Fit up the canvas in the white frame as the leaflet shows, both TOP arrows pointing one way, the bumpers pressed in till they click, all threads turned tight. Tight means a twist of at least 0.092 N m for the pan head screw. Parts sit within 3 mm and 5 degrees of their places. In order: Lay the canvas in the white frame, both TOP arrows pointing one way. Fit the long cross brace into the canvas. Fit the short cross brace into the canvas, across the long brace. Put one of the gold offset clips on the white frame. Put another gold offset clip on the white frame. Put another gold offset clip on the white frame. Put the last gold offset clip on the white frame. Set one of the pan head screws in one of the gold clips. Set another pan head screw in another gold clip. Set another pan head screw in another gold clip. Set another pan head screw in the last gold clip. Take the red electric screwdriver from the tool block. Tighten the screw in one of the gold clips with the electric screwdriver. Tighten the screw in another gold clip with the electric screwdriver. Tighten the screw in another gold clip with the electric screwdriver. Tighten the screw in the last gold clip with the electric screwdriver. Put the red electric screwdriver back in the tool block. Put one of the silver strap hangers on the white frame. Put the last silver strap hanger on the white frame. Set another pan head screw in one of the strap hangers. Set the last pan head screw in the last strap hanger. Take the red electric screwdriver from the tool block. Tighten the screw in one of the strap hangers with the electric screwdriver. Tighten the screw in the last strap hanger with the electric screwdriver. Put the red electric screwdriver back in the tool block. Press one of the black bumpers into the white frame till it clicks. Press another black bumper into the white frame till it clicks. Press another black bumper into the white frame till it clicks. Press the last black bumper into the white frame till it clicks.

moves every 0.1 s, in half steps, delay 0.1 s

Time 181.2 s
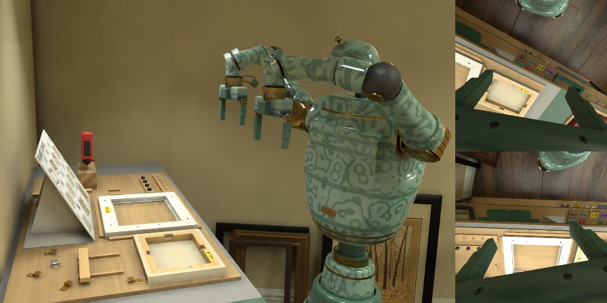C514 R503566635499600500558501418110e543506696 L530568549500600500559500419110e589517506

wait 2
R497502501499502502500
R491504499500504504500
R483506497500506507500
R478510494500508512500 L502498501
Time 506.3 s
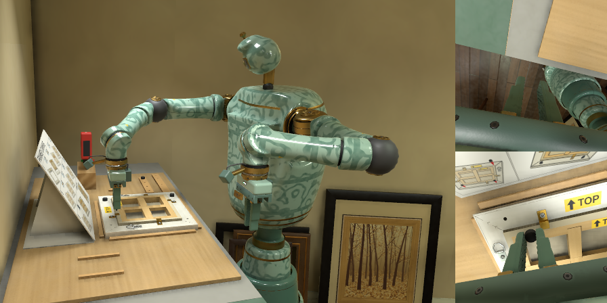C514 R413630570501600499468501595016e432559641 L518612499502600500463500593021e589560496

R499516458
R499512483
hold
hold
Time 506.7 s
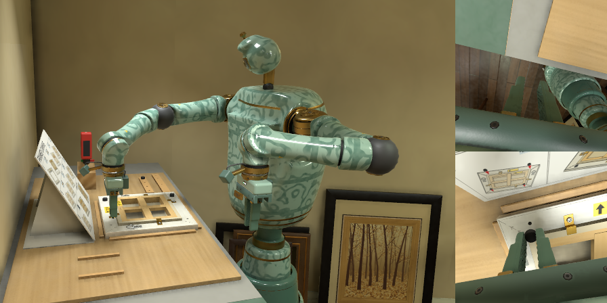C514 R413633562500600499468501595016e440563628 L518612500502600500464500593021e589560496

hold
R494514499
R489528496
R490530497
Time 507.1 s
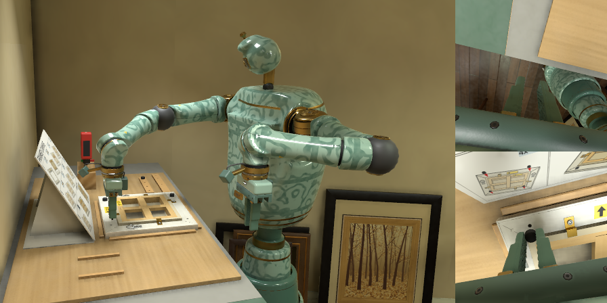C514 R412635562500600499468501595016e441564627 L518612500502600500463500593021e589560496

R496520500
R500508500
hold
hold
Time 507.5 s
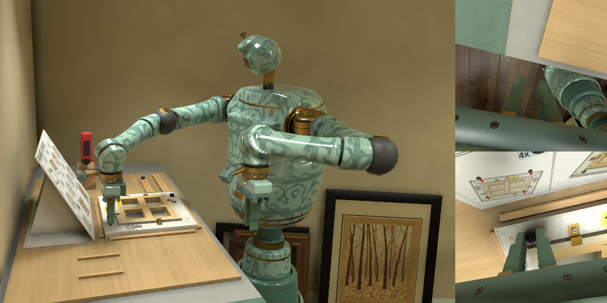C514 R411638562500600498468501595016e443567625 L518612500502600500463500593021e589560496

R502510501
R502518501
R502524501
R501532503
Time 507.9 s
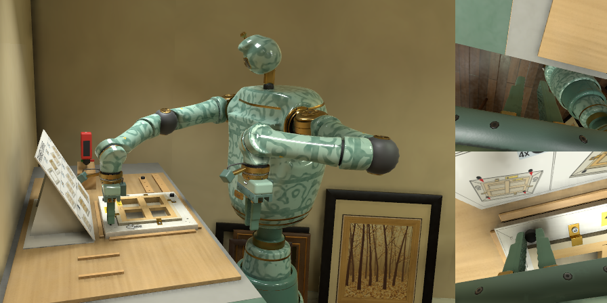C514 R411639562500600498468502595016e443568625 L518612500502600500463500593021e589560496

hold
hold
R495510501
R495500501
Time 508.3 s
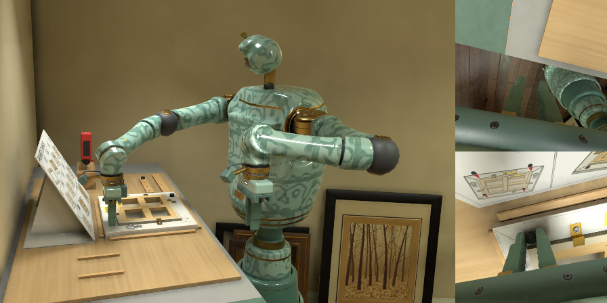C514 R412640562500600498468502595016e444569625 L518612500502600500463500593021e589560496

hold
R496498500
hold
hold
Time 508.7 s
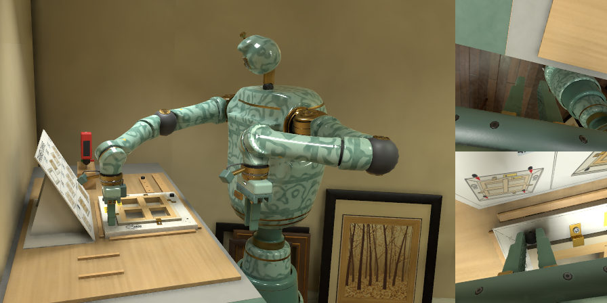C514 R411639562500600499468501595016e443568625 L518612500502600500463500593021e589560496

hold
hold
hold
R497500501500500500512
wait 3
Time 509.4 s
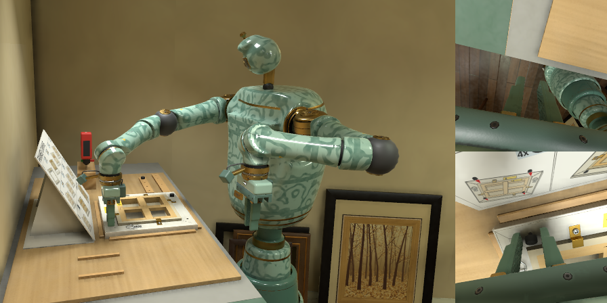C514 R411640562500600499468501595028e443568625 L518612499502600500463500593021e589560496

R502490501
R502478501
R500476500
hold
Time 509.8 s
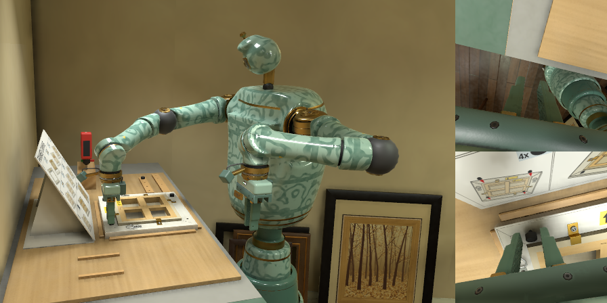C514 R411636562500600499468501595028e443566625 L518612500502600500463500593021e589560496

hold
hold
R502498501500500500479
hold
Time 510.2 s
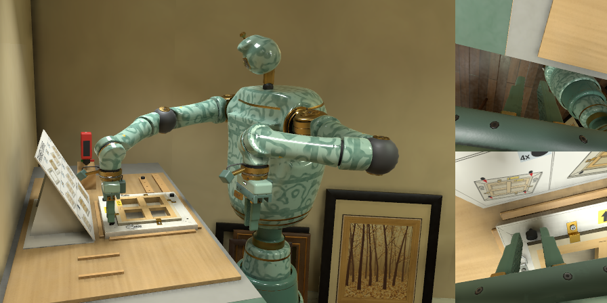C514 R411636562500600499468501595010e443566625 L518612500502600500463500593021e589560496

hold
R499500502
hold
R500506500
R502512501
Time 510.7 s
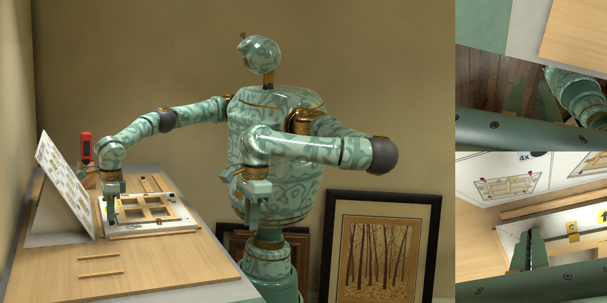C514 R411636562500600499468501595004e442566625 L518612500502600500463500593021e589560496

R502518501
R502522501
R502526501
R502530501
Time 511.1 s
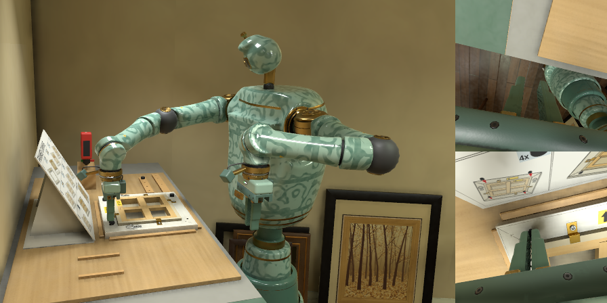C514 R411636562500600498468502595004e443567625 L518612500502600500463500593021e589560496

R502532501
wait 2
R502530501
R502520501
R502512501
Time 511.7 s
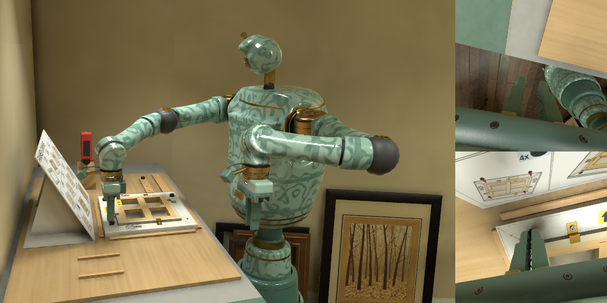C514 R411636562499600498468502595004e443567625 L518612500502600500463500593021e589560496

R502510501
hold
hold
R502516501
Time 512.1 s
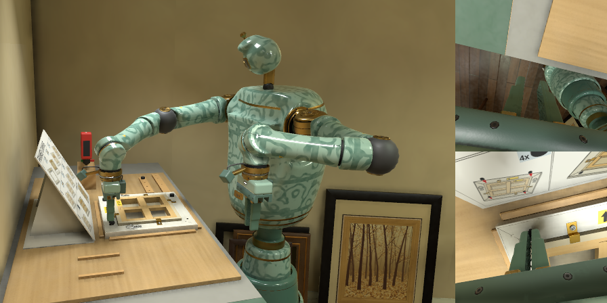C514 R411636562500600499468501595004e443566625 L518612500502600500463500593021e589560496

R502524501
R502530501
R502536501
R502538501
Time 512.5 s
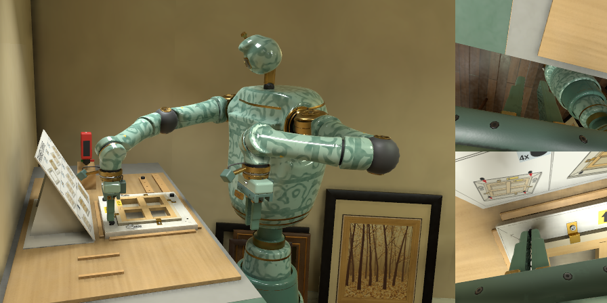C514 R411636562499600498468502595004e443567625 L518612500501600500463500593021e589560496

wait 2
R502536501
R502524501
R502512501
R502510501
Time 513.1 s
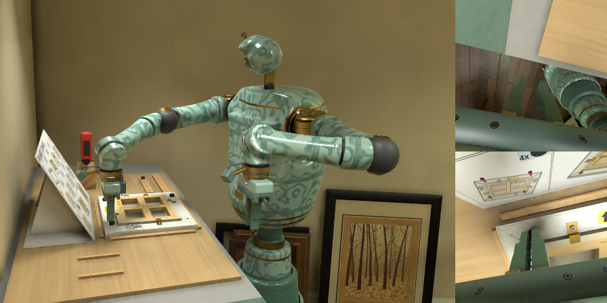C514 R411636562500600498468501595004e443567625 L518612500502600500463500593021e589560496

hold
hold
hold
R502504501
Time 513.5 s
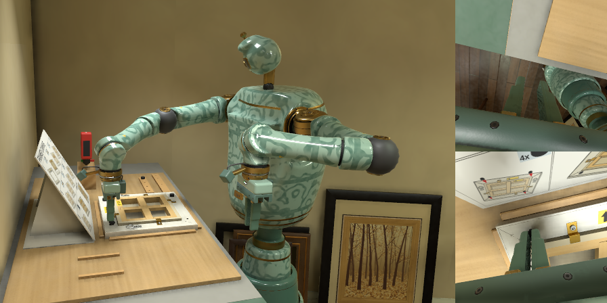C514 R411636562500600499468501595004e443566625 L518612500502600500463500593021e589560496

R502498501500500500530
R502494501
R500488500
R502486501
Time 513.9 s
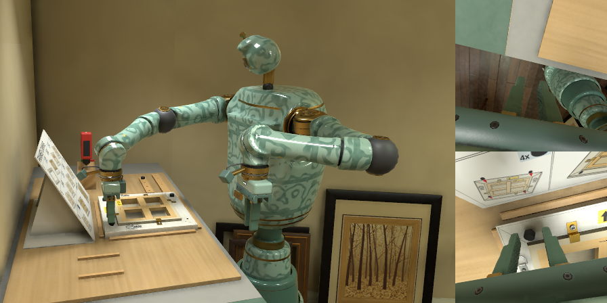C514 R411635562500600499468501595034e442565626 L518612499502600500463500593021e589560496

R502488501
R502488501
R499488502
R499488502
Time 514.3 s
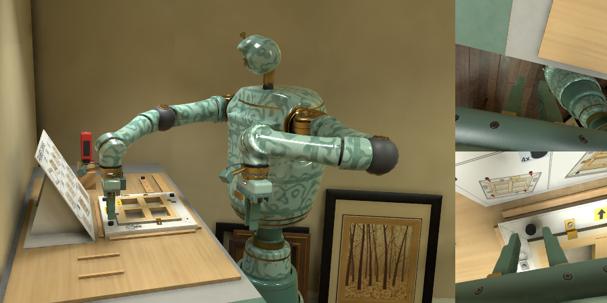C514 R411633562500600498468501595034e442564626 L518612499502600500463500593021e589560496

R500488500
hold
R502498501
hold
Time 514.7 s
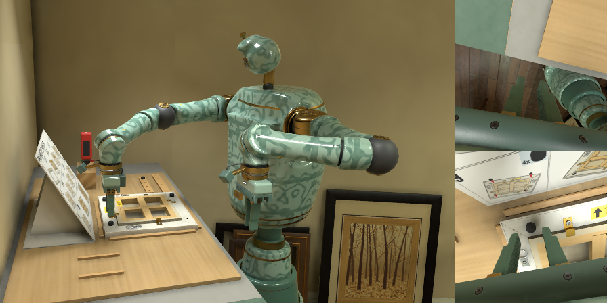C514 R411631562500600498468501595034e441563626 L518612500502600500463500593021e589560496

hold
R499506502500500500473
R500510500
R502514501
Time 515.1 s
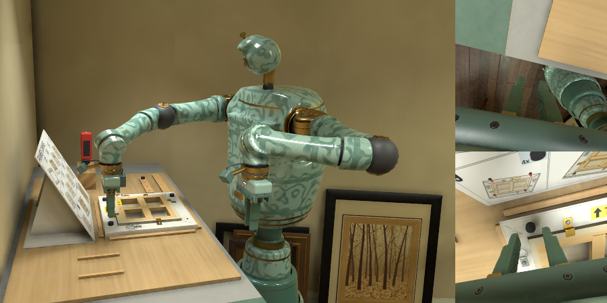C514 R411631562500600498468501595034e441563626 L518612500502600500463500593021e589560496

R500514500
R499514502
R502514501
R502516501
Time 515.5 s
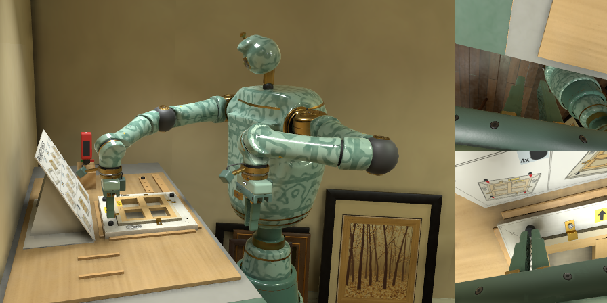C514 R410634562500600499468501595004e442565626 L518612500502600500463500593021e589560496

R502518501
R500518500
R500516500
R500520500
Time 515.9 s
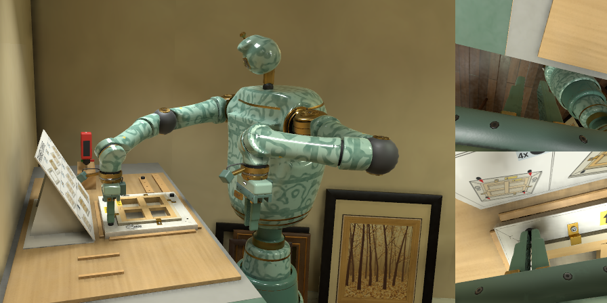C514 R411638562500600499468501595004e443567625 L518612500502600500463500593021e589560496

R500524500
R500524500
hold
hold
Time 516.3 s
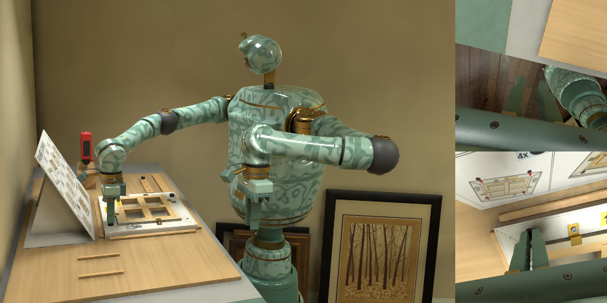C514 R411638562500600498468502595005e444568624 L518612500502600500463500593021e589560496

R502522501
R502510501
R502498501
R503496502
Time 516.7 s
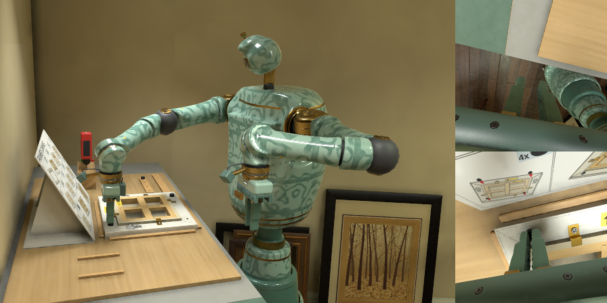C514 R411638562500600498468501595004e443567625 L518612500502600500463500593021e589560496

hold
R502496501
hold
R499496502
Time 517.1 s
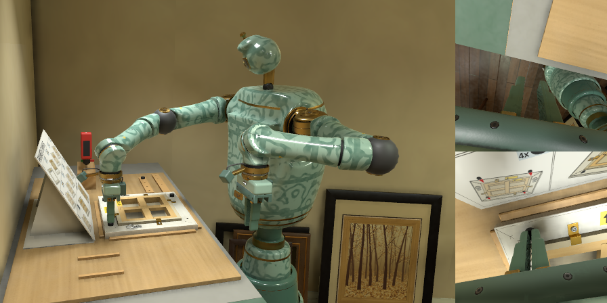C514 R411638562500600499468501595004e443567625 L518612500502600500463500593021e589560496

R500484512
R500472528500500500532
R497474561
R498484594
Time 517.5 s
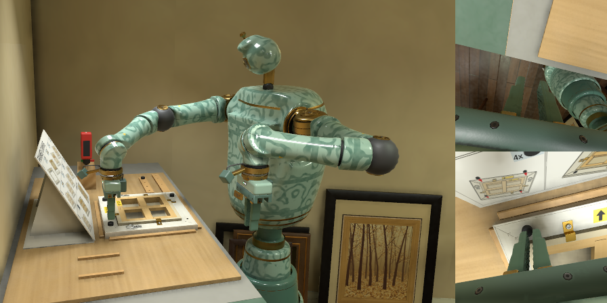C514 R411634565500600499468501595035e436562634 L518612499502600500463500593021e589560496

R497492619
R498496629
R497498635
R498500633
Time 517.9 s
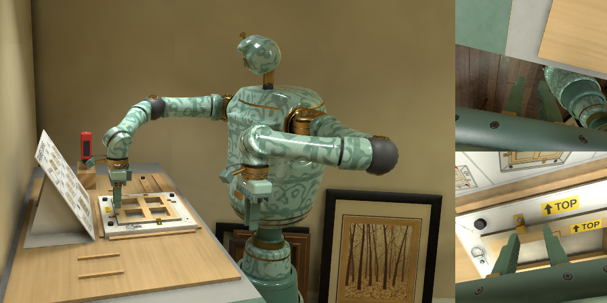C514 R410632590499600498468502595036e426557662 L518612500502600500463500593021e589560496

R499500636
R499498636
R497500635
R498500633
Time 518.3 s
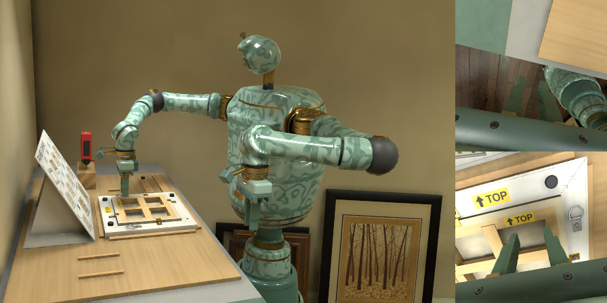C514 R410632614499600498468502595036e425556682 L518612500502600500463500593021e589560496

R497500635
R498498633503500499500
R498498633
R499498636
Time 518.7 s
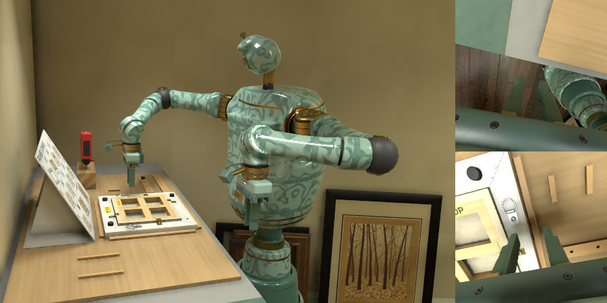C514 R410632642499600498468502595036e432555708 L518612500502600500463500593021e589560496

R497500635
R498500633
R498500633
R498500633
